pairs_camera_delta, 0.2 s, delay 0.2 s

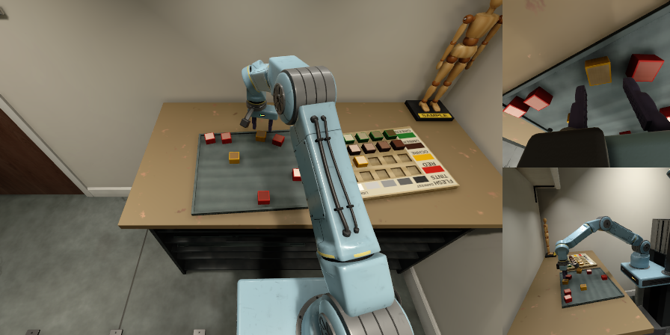R 18 -154 889, 0 63 78, 98 16 -13, 46. Base. Camera 662, 0 -63 -78

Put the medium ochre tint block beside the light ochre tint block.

position x=-1 y=+21 z=+25 rotation rx=-0.1 ry=+0.0 rz=+0.0 | base forward=+0 left=+0 turn_left=+0.0
